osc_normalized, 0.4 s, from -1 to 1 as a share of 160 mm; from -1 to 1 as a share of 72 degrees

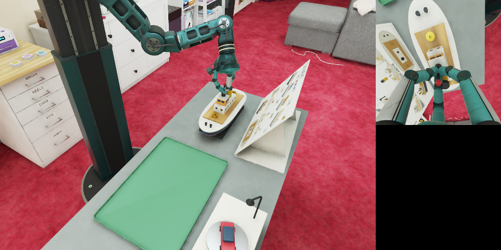R 424 336 959, 0 3 -100, -86 51 2, 0, tips 0 -9 152, 7 4 152, -7 4 152. Base. Camera 963 -355 1516, -56 51 -66, 67 74 1

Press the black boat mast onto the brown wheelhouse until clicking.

[-0.001, 0.000, -0.011, 0.000, 0.000, 0.000, 0.96, 0.000, 0.000, 0.000, 0.006, 0.000, 0.000, 0.000, 0.000, 0.000, 0.000, 0.000, 0.000]
